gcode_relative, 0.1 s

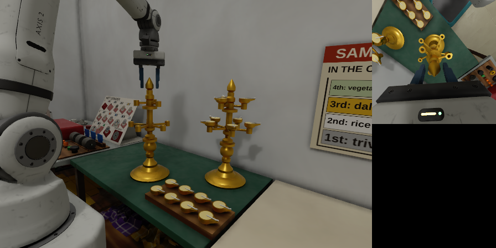R 502 137 361, 0 0 -100, -71 70 0, 45. Camera -26 -438 369, 78 59 -20, 61 -79 3

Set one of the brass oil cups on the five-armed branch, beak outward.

G91 G1 X-3.3 Y-4.6 Z0.7 A-0.2 B0.0 C4.3 S44.9
